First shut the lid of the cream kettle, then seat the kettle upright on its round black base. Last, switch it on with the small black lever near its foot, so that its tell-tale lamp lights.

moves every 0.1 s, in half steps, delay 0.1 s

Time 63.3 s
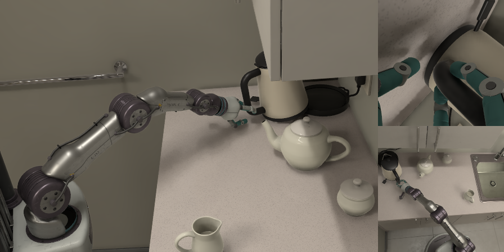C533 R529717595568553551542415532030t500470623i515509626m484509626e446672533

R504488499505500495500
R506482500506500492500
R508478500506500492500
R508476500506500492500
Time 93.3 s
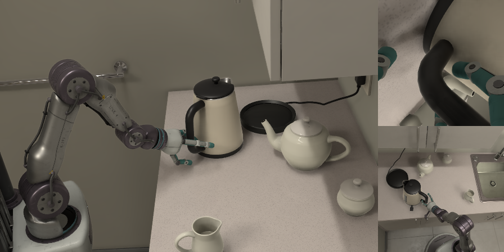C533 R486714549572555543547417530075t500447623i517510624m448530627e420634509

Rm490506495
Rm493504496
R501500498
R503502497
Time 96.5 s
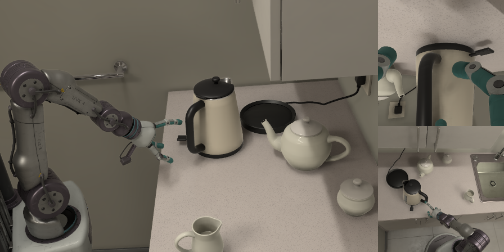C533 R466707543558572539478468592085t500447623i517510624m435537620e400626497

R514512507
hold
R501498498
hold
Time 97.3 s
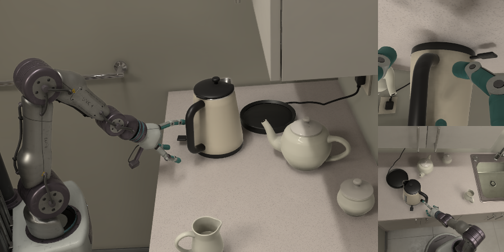C533 R470710545561568541472470591085t500447623i517510624m435537620e405628501

R520506505510502485500
R525506508512502484500
R527502509512502482500
R534500512509502487500
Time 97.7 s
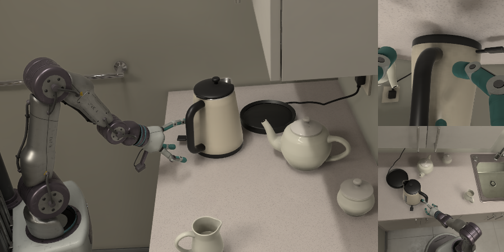C533 R475711547568558545469467589085t500447623i517510624m435537620e411630505

R539500513504502493500
R541500506503504495500
R538500494501506498500
R535498484500508500500
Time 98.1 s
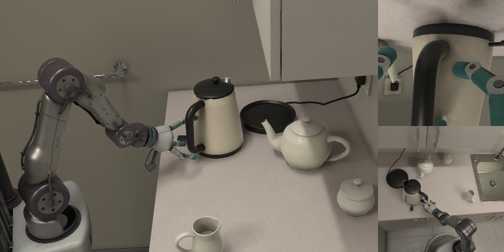C533 R482711549572552546469465589085t500447623i517510624m435537620e417632507

R536500478501508502500
R538500478501510502500
R539500482500508500500
R538500486500506500500
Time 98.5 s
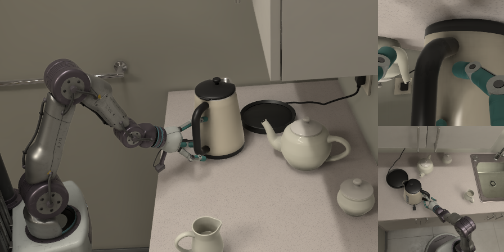C533 R488710546574553541474466590085t500447623i517510624m435537620e419633507

R532500489501506502500
R521500492m501500501
hold
Rm501499501
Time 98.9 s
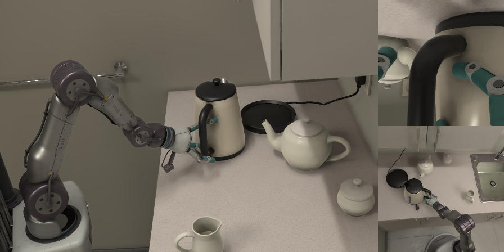C533 R494710544576553538478466591085t500447623i517510624m435538620e422634507

hold
R501500498t500499500m502499500
R513500493502502499500
R524500489502506501500
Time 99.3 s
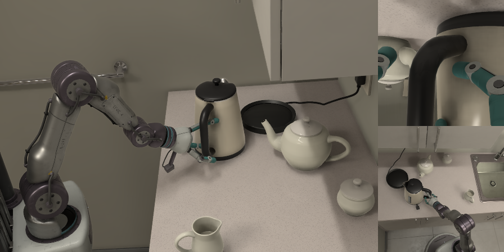C533 R495710544576553538478466591084t500447623i517510624m437537621e422634507

R535500491501506502500m499501498
R538500496m497502498
R539500500500504500500m496503498
R534500503m499501500
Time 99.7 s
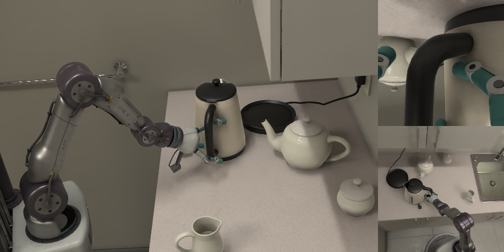C533 R502711543577553535481466592085t500447623i517510624m435537619e426636507

R521500501m502499503
Rm505497504
Ri501501499m506497504
R500500500m506497503
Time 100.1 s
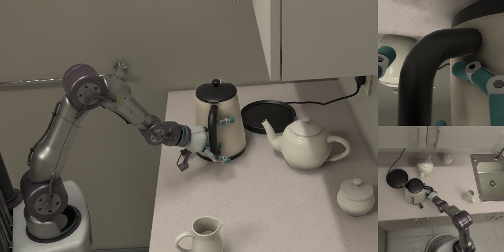C533 R505710543578553535482466592085t500447623i517510624m436537622e427637508

Rt500513501i501500500m497502499
Rt500525500m484509489
Rm484510488
Rm487508488
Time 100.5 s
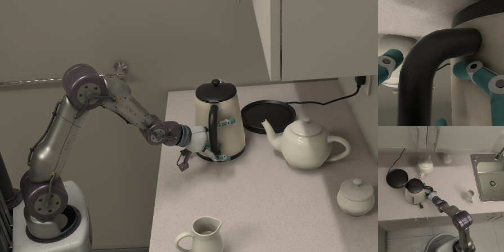C533 R505711543577553535482466592080t500459624i518510623m433539620e427637508

Rm492505492
hold
Rm494503493
Ri501501500
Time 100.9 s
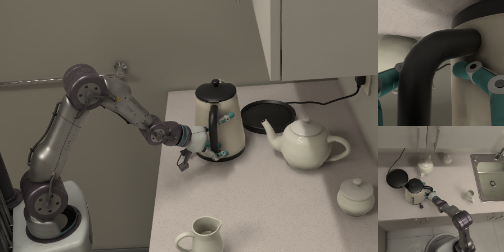C533 R505711543577553535482466592080t500471623i518510623m421546610e427637508

hold
Ri502501501m496502496
hold
hold
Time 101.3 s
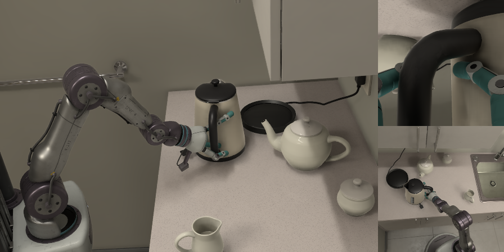C533 R505711543577553535482466592082t500472623i518510623m418547607e427637508

hold
R499492498504502499500
R499486498508504498500
R499478498510504497500
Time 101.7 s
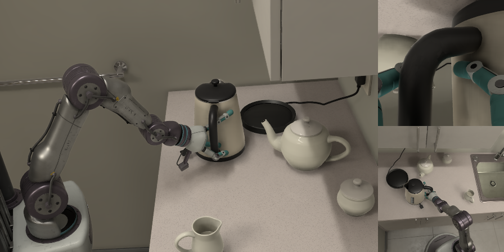C533 R505710543578552535483464592083t500472623i518511624m417548606e427637508

R499470498509504496500i499500499m502499502
R498456499509502496500m500500499
R496442499509502496500t500504500i503502500
R492436500t500507499i507504502m494503494
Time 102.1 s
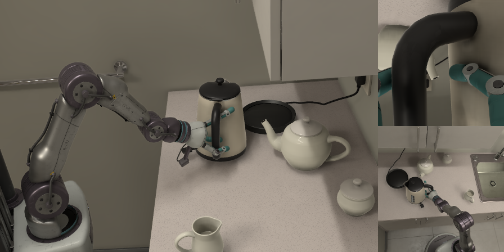C533 R506703542580549535483462591073t500471623i512507620m425544613e423635506

R494442502507502496500t500508499i515508505m494503494
R493462506t500507498i517510505m494503494
R493482506508500498500
hold
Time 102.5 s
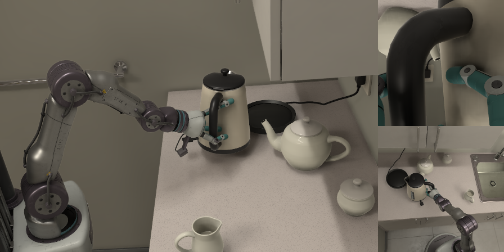C533 R506696542580548535483461591066t500475622i512507619m430540618e419632504

hold
R496492518508498498500
R497490534509496496500
R500490554511492495500
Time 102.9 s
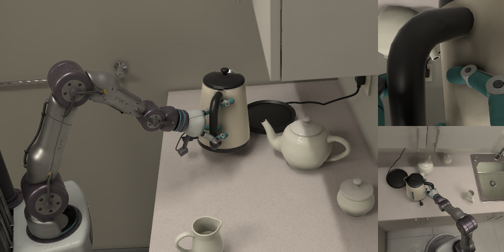C533 R506696544580547536482461590065t500476622i512507619m431540618e420633504

R501490566511490495500
R510488578513488493500
R522490583513488493500
R540492580513492493500
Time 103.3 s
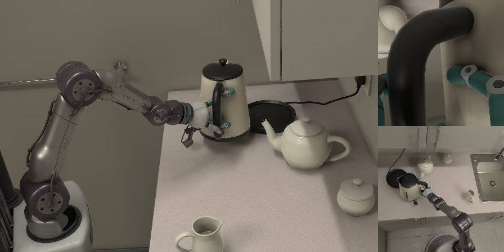C533 R510695559579542544473459587065t500476622i512507619m431540618e425637511

R554494571
R563496558
R569496550
R573498543
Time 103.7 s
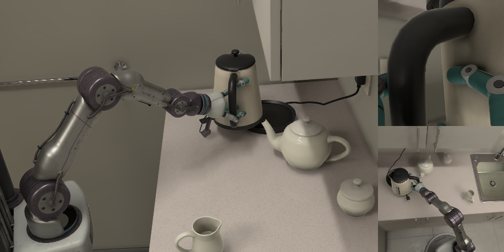C533 R525696571578541547471458586065t500476622i512507619m431540618e436647518

R575498540510502497500
R567498536
R558494532508502498500
R542494524508502498500
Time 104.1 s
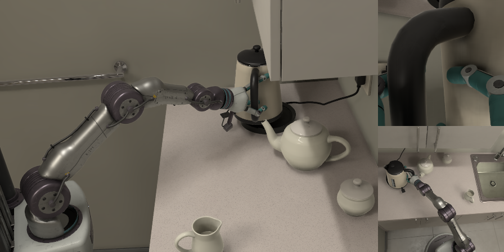C533 R540698578579541546472458586065t500476622i512507619m431540618e446661523

R527492518
R511490511
hold
hold
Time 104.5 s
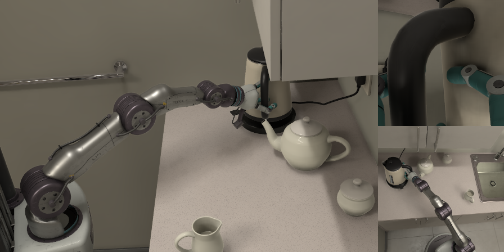C533 R545698580580540546472458586065t500476622i512507619m431540618e449669525

hold
R492502502
R492512500510502497500
R493518498
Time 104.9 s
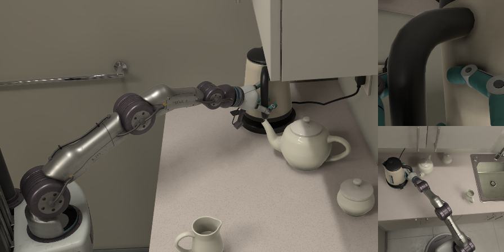C533 R545700580580539546472457586065t500476622i512507619m431540618e449669525

R494512500
R492512502504500501500
R492508502502500501500
R492502500
